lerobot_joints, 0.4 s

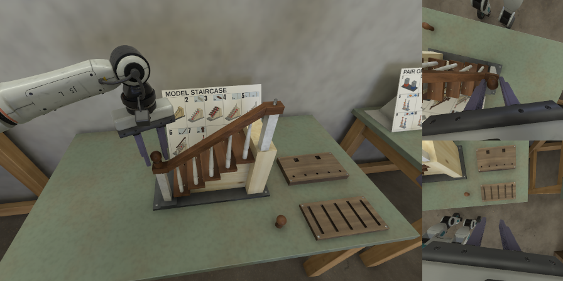R joints 117 74 -98 109 -77 105 36, 389 -380 1078, 0 0 -100, 1 -100 0, 38. L joints 84 40 -80 95 -94 97 -91, 490 200 962, 0 1 -100, -57 82 1, 39. Torso joints 387. Base. Head 6 43. Camera 152 9 1361, 73 8 -68, 11 -99 0
{"right_j1.pos": 116.8, "right_j2.pos": 73.9, "right_j3.pos": -97.8, "right_j4.pos": 108.6, "right_j5.pos": -76.9, "right_j6.pos": 104.9, "right_j7.pos": 35.6, "right_grip.pos": 30, "left_j1.pos": 83.8, "left_j2.pos": 40.4, "left_j3.pos": -79.7, "left_j4.pos": 94.7, "left_j5.pos": -94.3, "left_j6.pos": 96.9, "left_j7.pos": -91.4, "left_grip.pos": 31, "t1.pos": 386.8, "forward.pos": 0.0, "left.pos": 0.0, "turn_left.pos": 0.0, "pan.pos": 6.1, "tilt.pos": 43.1}

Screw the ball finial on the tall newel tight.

{"right_j1.pos": 116.8, "right_j2.pos": 73.9, "right_j3.pos": -97.8, "right_j4.pos": 108.7, "right_j5.pos": -76.9, "right_j6.pos": 104.9, "right_j7.pos": 35.6, "right_grip.pos": 30, "left_j1.pos": 82.6, "left_j2.pos": 40.2, "left_j3.pos": -78.1, "left_j4.pos": 94.5, "left_j5.pos": -94.9, "left_j6.pos": 97.8, "left_j7.pos": -42.2, "left_grip.pos": 31, "t1.pos": 386.8, "forward.pos": 0.0, "left.pos": 0.0, "turn_left.pos": 0.0, "pan.pos": 6.0, "tilt.pos": 43.2}
